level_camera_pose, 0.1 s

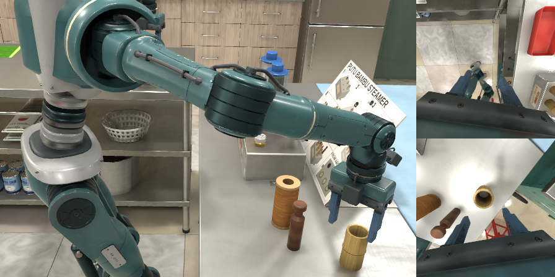R 306 555 691, 0 100 -1, 73 -1 -69, 73. L -188 420 1408, 0 100 0, 97 0 -24, 61. Base. Camera 676, 1 47 88, 100 -3 0
R576639423500600499573499431073 L453605602500600500597500476061 B500500500

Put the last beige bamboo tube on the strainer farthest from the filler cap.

R579639425
